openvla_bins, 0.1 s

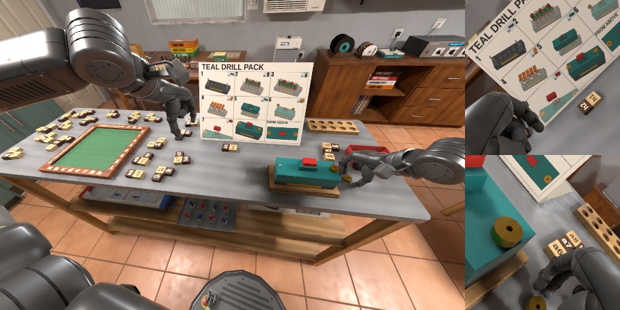R 382 73 508, 4 68 73, -21 -71 68, 37, tips 15 21 124, 24 73 125, 7 72 125, -10 40 66, -22 39 60. L -126 -79 421, 4 69 73, -31 70 -65, 39, tips 15 -9 124, 15 -83 125, 7 -43 74, -10 -40 66, -22 -39 60. Base. Head 18 40. Camera 418, -4 -69 -73

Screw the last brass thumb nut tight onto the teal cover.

128 128 128 128 128 128 90 128 129 128 128 127 128 128 125 128 128 128 128 128 128 128 128 128 128 128 128 128 104 128 128 128 128 128 128 128 128 128 128 128 128 128 128 128 128 128 128 128 128
